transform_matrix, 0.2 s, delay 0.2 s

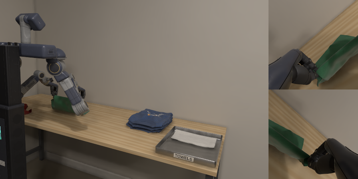R 423 -117 155, 13 1 -99, 99 6 13, 0, tips 15 40 125, 22 48 125, 4 50 126, -13 47 122, -28 49 109. L 423 140 156, 13 -1 -99, -99 8 -13, 0, tips 15 -40 125, 21 -52 126, 4 -51 125, -13 -47 122, -27 -49 110. Base. Camera -1021 -1267 607, 89 41 -19, 42 -91 5
right matrix: -0.063 0.990 0.130 0.423 0.998 0.063 0.006 -0.117 -0.002 0.130 -0.992 0.155; gripper: 0.000; thumb: 0.015 0.040 0.125; index: 0.022 0.048 0.125; middle: 0.004 0.050 0.126; ring: -0.013 0.047 0.122; little: -0.028 0.049 0.109
left matrix: -0.076 -0.989 0.129 0.423 -0.997 0.075 -0.009 0.140 -0.001 -0.129 -0.992 0.156; gripper: 0.000; thumb: 0.015 -0.040 0.125; index: 0.021 -0.052 0.126; middle: 0.004 -0.051 0.125; ring: -0.013 -0.047 0.122; little: -0.027 -0.049 0.110
base: 0.000 0.000 0.000

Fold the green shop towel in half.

right matrix: -0.063 0.992 0.107 0.378 0.998 0.062 0.010 -0.119 0.003 0.107 -0.994 0.117; thumb: 0.016 0.052 0.121; index: 0.020 0.041 0.123; middle: 0.004 0.045 0.123
left matrix: -0.075 -0.992 0.101 0.379 -0.997 0.075 -0.008 0.138 0.001 -0.101 -0.995 0.117; thumb: 0.016 -0.054 0.120; index: 0.020 -0.043 0.123; middle: 0.004 -0.049 0.124; ring: -0.013 -0.048 0.122
